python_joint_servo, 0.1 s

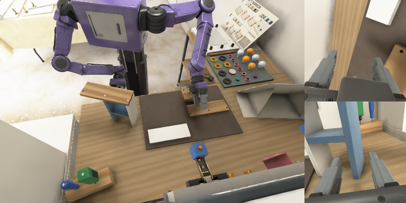R joints 53 8 53 108 -90 133 61, 343 61 86, 96 26 -6, 26 -96 4, 50. L joints 87 134 62 134 16 33 145, 334 549 145, 69 31 -65, -57 -33 -75, 66. Torso joints 830. Base. Camera 795 412 799, -54 -15 -83, -24 97 -2
right.servo_j([0.930, 0.135, 0.917, 1.877, -1.575, 2.313, 1.070])
right.gripper.move(0.050)
left.servo_j([1.520, 2.347, 1.082, 2.332, 0.285, 0.584, 2.526])
left.gripper.move(0.066)
torso.move(0.830)
base.move(0.000, 0.000, 0.000)

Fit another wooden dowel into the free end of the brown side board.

right.servo_j([0.933, 0.139, 0.915, 1.881, -1.574, 2.312, 1.074])
left.servo_j([1.526, 2.341, 1.079, 2.333, 0.277, 0.595, 2.528])
base.move(0.000, 0.000, 0.031)
